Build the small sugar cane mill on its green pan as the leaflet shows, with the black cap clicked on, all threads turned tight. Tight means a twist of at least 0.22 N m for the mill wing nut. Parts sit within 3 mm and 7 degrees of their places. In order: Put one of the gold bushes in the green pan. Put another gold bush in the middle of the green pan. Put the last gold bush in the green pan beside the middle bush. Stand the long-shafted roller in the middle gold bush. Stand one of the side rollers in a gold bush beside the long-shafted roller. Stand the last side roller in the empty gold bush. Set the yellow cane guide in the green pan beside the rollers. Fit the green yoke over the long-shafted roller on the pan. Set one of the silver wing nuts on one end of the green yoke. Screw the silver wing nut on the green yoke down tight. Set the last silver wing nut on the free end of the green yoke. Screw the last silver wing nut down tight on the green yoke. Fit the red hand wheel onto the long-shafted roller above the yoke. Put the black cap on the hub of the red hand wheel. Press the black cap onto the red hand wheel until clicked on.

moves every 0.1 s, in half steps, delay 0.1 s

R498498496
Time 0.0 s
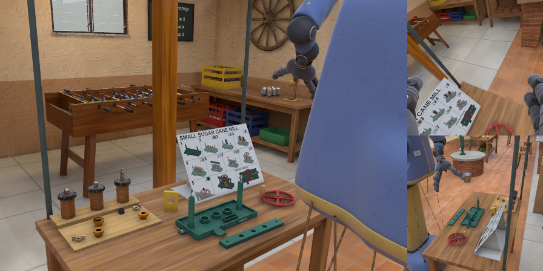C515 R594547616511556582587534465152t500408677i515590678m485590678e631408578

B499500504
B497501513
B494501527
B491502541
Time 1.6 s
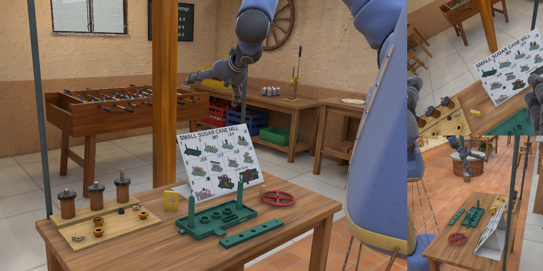C515 R507547560464556575592534520152t500408677i515590678m485590678e558408549

B497500514
hold
hold
hold
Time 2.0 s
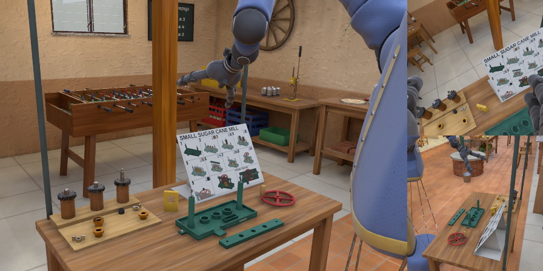C515 R504547557462556573591534522152t500408677i515590678m485590678e556409547

hold
R491506495t500502500i500498500m500498500e491502495
R478520497498496498500t500511500i500489500m500489500e488512501
R466542498495488495500t500512500i500488500m500488500e494532537
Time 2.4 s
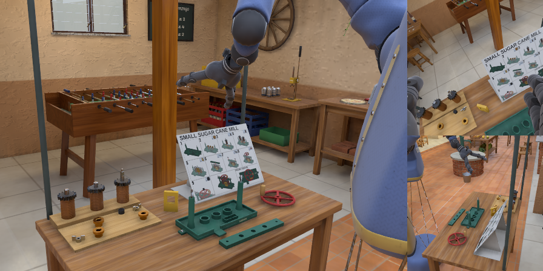C515 R501549557461556573591534523152t500412677i515587679m485587679e554409545

R460560501491480491500t500511499i500489499m500489499
R453576504488474486500t500508499i500490499m500490499
R451584504486470484500t500507500i500489500m500489500
R449588502486468484500t500506500i500488500m500488500e546590624
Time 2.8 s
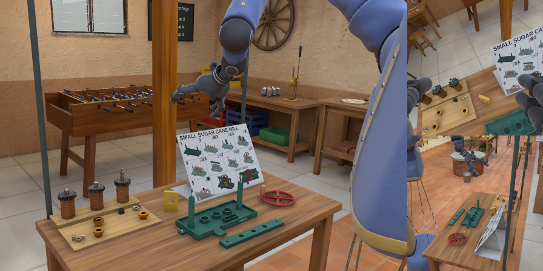C515 R492564558456565562590527535124t500425677i515572678m485572678e556421563

R450586500486468484500t500506500i500488500m500488500e551592617
R448586498486468482500t500507500i500488500m500488500e549594609
R448588498488466482500t500508500i500488500m500488500e548602602
R448588500488466482500t500508500i500488500m500488500e543610596
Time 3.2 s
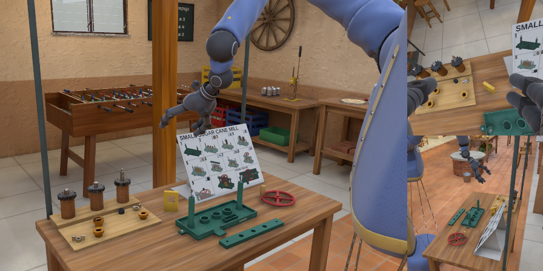C515 R479586558453577543582519554099t500434677i515556678m485556678e562439581

R449586502488468482500t500509500i500488500m500488500
R451586502490468483500t500509500i500488500m500488500
R450590498490468483500t500510500i500488500m500488500
R450588498492468481500t500510500i500488500m500488500
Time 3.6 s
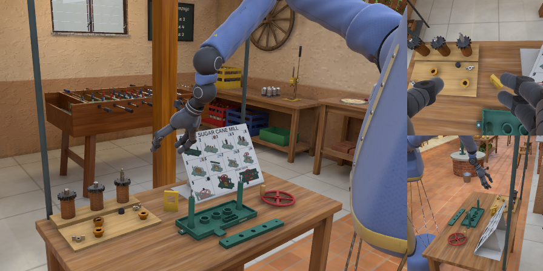C515 R470603558456585530572513568078t500443677i515543678m485543678e563456592

R450586498494468481500t500510500i500489500m500489500e485584524
R452586498494468481500t500512500i500495500m500495500e478586517
R454588501494470479500t500512500i500495500m500495500e476600517
R454588501496470479500t500512500e471600511
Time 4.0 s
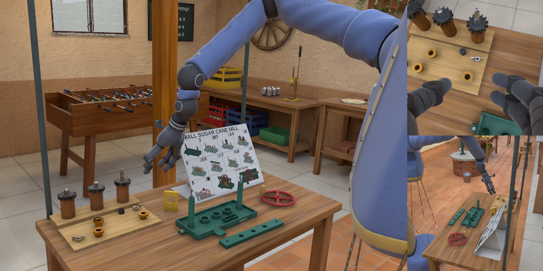C515 R459622558464592518557506582055t500457677i515534678m485534678e557472594

R456590501498470482500t500501500e467614506
R458584499500472484500t500511498i500490498m500490498e470616502
R466576498500476484500t500503500i500498500m500498500e474610499
R474560497499482490500t500513497i500492498m500492498e480596498
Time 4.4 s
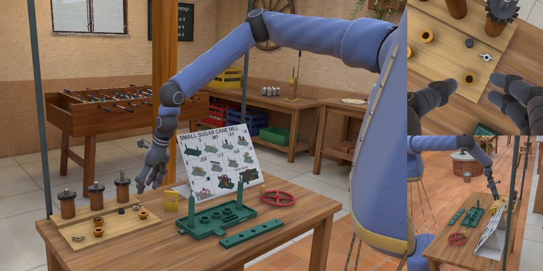C515 R451640559475596511540500592038t500466676i515527677m485527677e550494594

R482540496500492496500t500500501i500505501m500505501
R494522497e502554504
R497504496e505538507
R504500498500500500500
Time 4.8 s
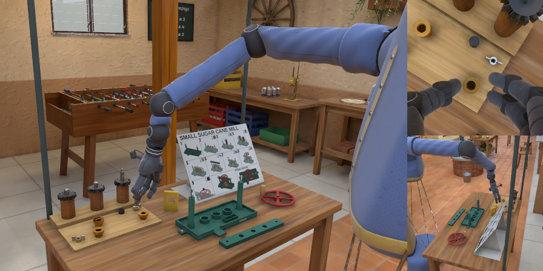C515 R449647559476597510537499593042t500467677i515531678m485531678e550505594

hold
hold
R501506492
R503520488
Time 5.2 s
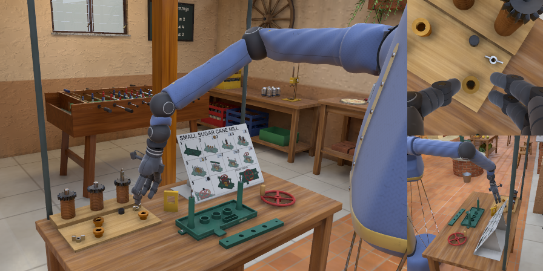C515 R448647558476597510537499593043t500467677i515532678m485532678e549505594

R504542484
R504558484
R503560488
R503544494
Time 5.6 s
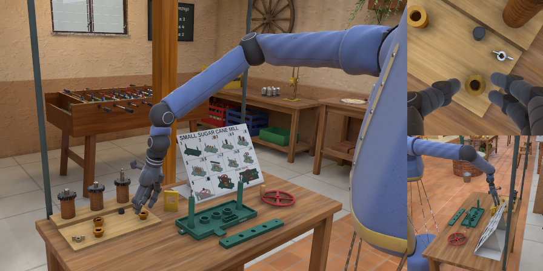C515 R449658556477597510537499593043t500467677i515532678m485532678e546512592

R502524498
R502508498
hold
hold
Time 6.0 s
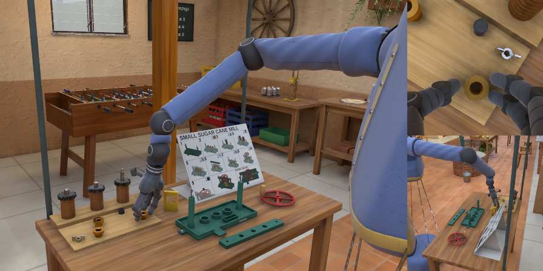C515 R449662556476597510537499593043t500467677i515532678m485532678e546514592

hold
hold
R500496496
R501494494
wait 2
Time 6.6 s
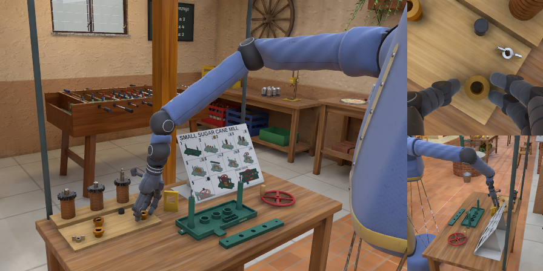C515 R449661556476597510537499593043t500467677i515532678m485532678e546514592

R502496496
hold
Rt500505500i500496500m500496500
Rt500512500i500488500m500488500
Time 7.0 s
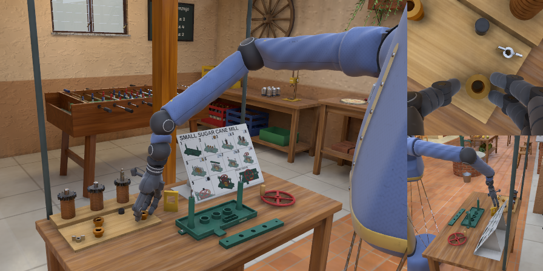C515 R449661555476597510537499593042t500467677i515531678m485531678e546514592

Rt500506500i500496500m500496500
Rt500503499i500497499m500498499
Rt500506497i500496498m500496498
Rt500512495i500491497m500491497
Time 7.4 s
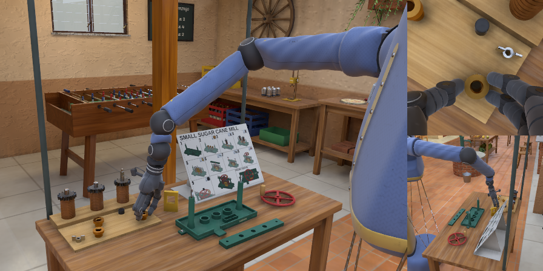C515 R449661555476597510537499593031t500473677i515527678m485527678e546514592

hold
Rt500512496i500490497m500490497
hold
hold
R506482499
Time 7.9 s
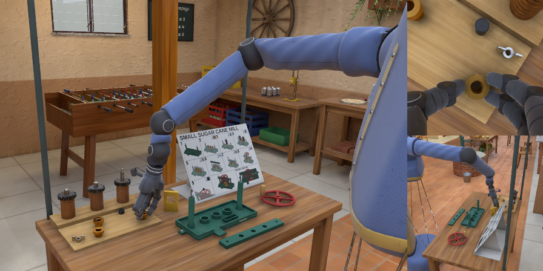C515 R449661555476597510537499593028t500475676i515526677m485526677e546514592

R512468501502498502500
R530454506503496504500
R549444512505492509500
R568438522507488513500e584464554
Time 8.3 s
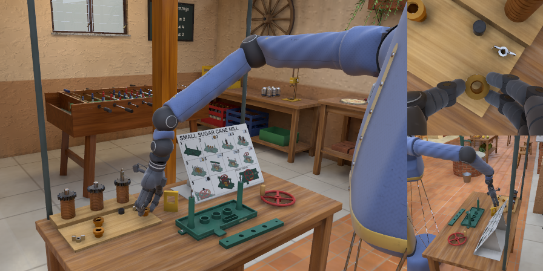C515 R453655557474596511535498594028t500475676i515526677m485526677e554509597

R581438532510484517500
R590446535510480515500
R596456536509480511500
R599468530507480507500e621486547
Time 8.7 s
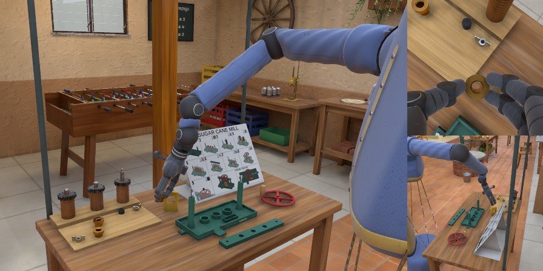C515 R470643563462591514523495597028t500475676i515526677m485526677e578503609

R604480521506480501500e620498539
R605492500503480494500
R605510482497482488500
R589528462494482483500
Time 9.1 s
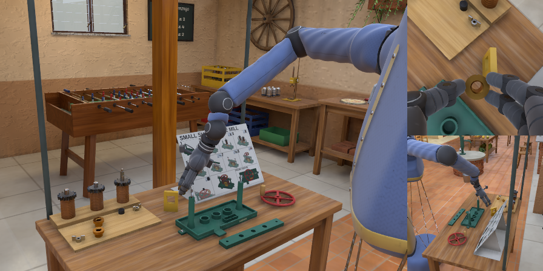C515 R491640566460591511509492599028t500475676i515526677m485526677e599503615

R572542450492480481500e519532506
R551550446492482481500e492536499
R532548453492488485500e474522497
R516536464495494491500e472514495
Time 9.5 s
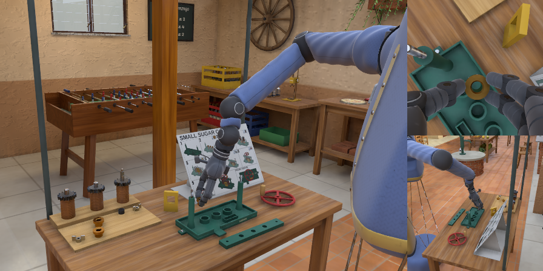C515 R505650556471596501496497600028t500475676i515526677m485526677e598508615

R511524475498496496500
hold
R503500494
hold
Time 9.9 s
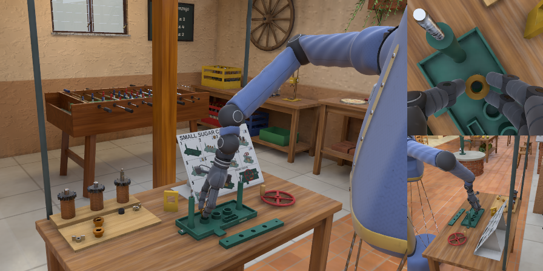C515 R507655553474596499493499600028t500475676i515526677m485526677e596510615

hold
hold
R500500498e506510501
R500504498504500500500e502518498
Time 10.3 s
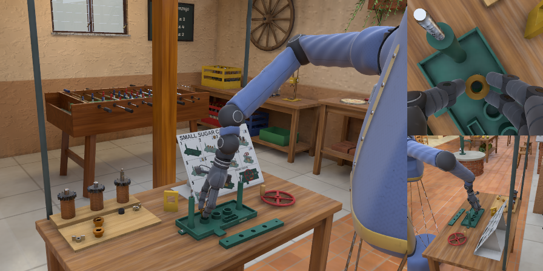C515 R507655552474596499493499600028t500475676i515526677m485526677e596510615

R502508498e506526499
R500504498504502500500e504518500
R504512498e502520498
R498504498502500500500e500510500
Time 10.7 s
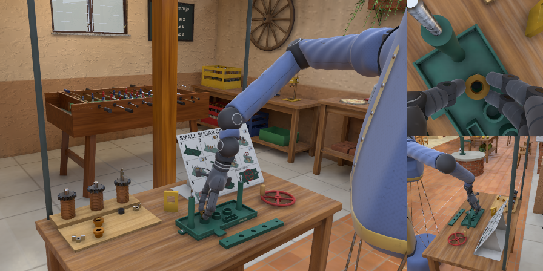C515 R507657553474596502494497600028t500475676i515526677m485526677e596514614

R500508498
R500506498
R502506498
R502506496
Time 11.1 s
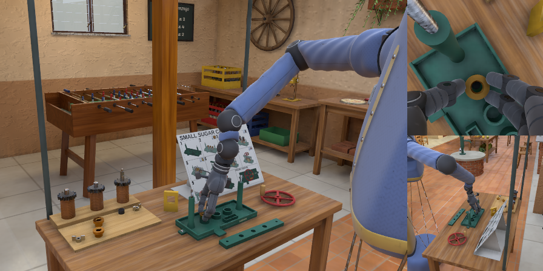C515 R507659553474597502494496600028t500475676i515526677m485526677e595515614

R502506496
R500506498
hold
hold
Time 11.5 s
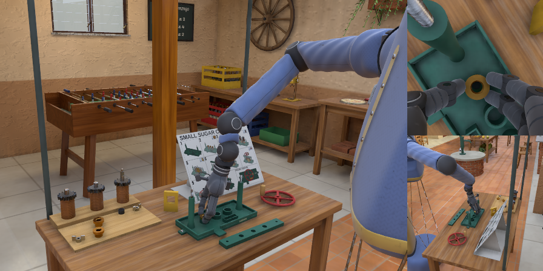C515 R507661553474597502494496600028t500475676i515525677m485525677e595516614

hold
Rt500508498i500492498m500492498
Rt500503499i500497499m500497499
Rt500499500i500501500m500501500
R502500496t500498500i500502500m500502500
Rt500497500i500503500m500503500
Rt500496500i500504500m500504500
R500496498
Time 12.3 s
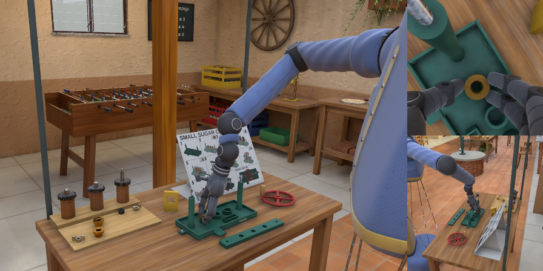C515 R507661553474597502494496600035t500471676i515529678m485529677e595517614

R500496498t500497500
Rt500498500
Rt500498500i500501500m500501500
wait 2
R500494498
R500480496t500499501
